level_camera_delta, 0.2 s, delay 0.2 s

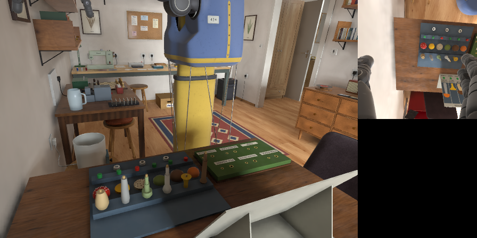R -353 -62 683, 0 100 -1, 92 0 38, 152, tips 0 -92 177, 15 90 178, -15 90 178. Base. Camera 1293, 1 36 93, 100 -3 0

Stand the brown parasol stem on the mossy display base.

R481511509498498500500 B500500500
